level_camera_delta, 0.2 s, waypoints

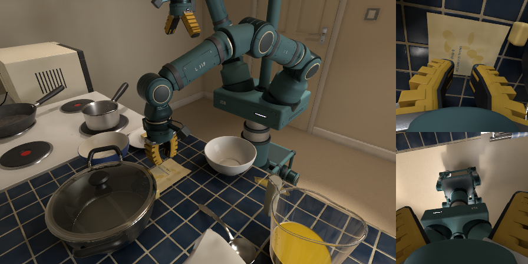R -58 122 847, 0 100 0, -72 0 70, 87. L -109 391 524, 0 100 -1, -70 -1 -72, 23. Camera 456, -1 51 86, 100 2 0

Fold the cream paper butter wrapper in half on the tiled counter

R500500500 L493526494500500501498
